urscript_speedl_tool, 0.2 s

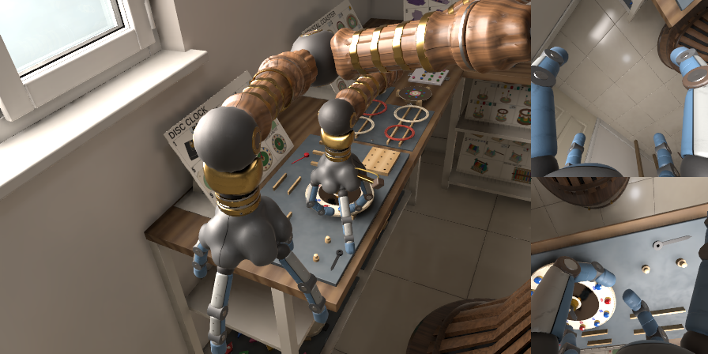R 100 797 903, 0 100 1, -100 0 -5, 23, tips 0 -21 163, 145 0 158, 0 21 162, -141 0 162. L -80 577 488, 0 100 0, 48 0 88, 195, tips 0 110 179, 110 0 179, 0 -110 179, -110 0 179. Camera 867, -7 59 80, 99 11 0

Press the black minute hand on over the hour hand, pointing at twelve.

speedl(in_tool([0.202, 0.042, 0.005, 0.00, 0.00, -1.61]), a=5) # right
rq_move(224) # right
set_thumb([0.000, 0.000, 0.000]) # right
set_index([0.000, 0.000, 0.000]) # right
set_middle([0.000, 0.000, 0.000]) # right
set_ring([-0.006, 0.000, 0.001]) # right
speedl(in_tool([0.000, 0.000, 0.000, 0.00, 0.00, 0.00]), a=5) # left
rq_move(0) # left
set_thumb([0.000, 0.000, 0.000]) # left
set_index([0.000, 0.000, 0.000]) # left
set_middle([0.000, 0.000, 0.000]) # left
set_ring([0.000, 0.000, 0.000]) # left
